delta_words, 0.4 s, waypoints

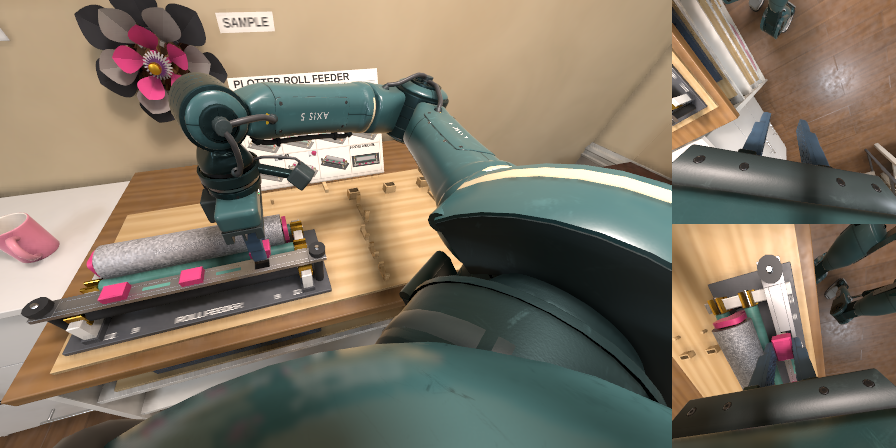R -125 301 250, 0 100 1, 26 1 -97, 23. L -446 248 -100, 0 100 0, -43 0 -90, 37. Base. Head -45 45. Camera 1295, 0 71 71, 100 0 0

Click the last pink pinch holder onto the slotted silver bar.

R left 4 near 4 tipaway 0 close 23 L right 0 B500500500 E501500
